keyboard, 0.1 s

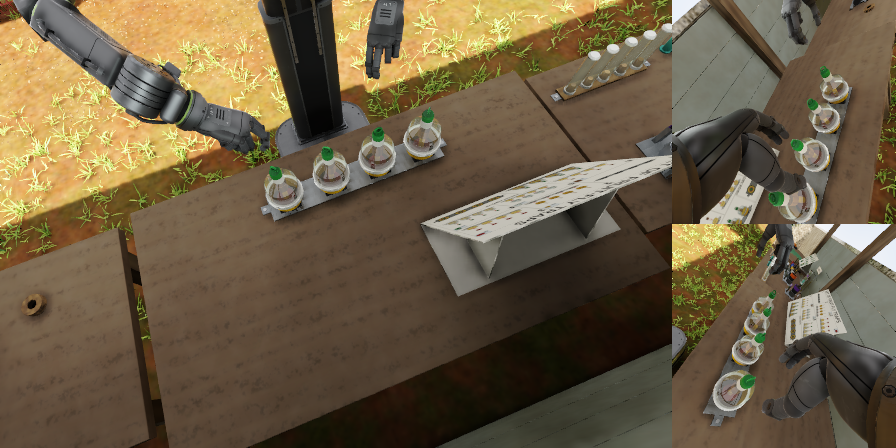R -220 566 402, 0 100 0, 100 0 4, 52, tips 12 6 104, 20 72 105, 5 72 105, -8 33 55, -18 32 50. L 39 568 591, 0 100 -1, 25 1 97, 52, tips 13 -7 105, 20 -71 106, 5 -71 105, -8 -34 56, -18 -33 50. Base. Camera 841, -8 92 38, 100 8 0

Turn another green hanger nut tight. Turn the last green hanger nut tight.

L> x1
